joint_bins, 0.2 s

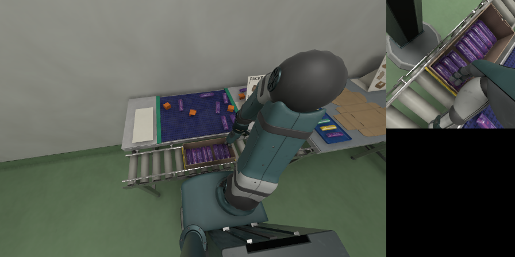R joints 21 15 140 25 -114, 333 -143 933, 4 -60 -80, -5 80 -60, 89, tips 15 -5 124, 21 99 126, 4 99 125. Torso joints 670. Base. Head -7 56. Camera 10 165 1610, 56 -7 -83, -12 -99 0

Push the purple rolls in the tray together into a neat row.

129 145 127 112 128 235 128 128 128 128 128 128 128 128 128 128 128 128 128 128 128
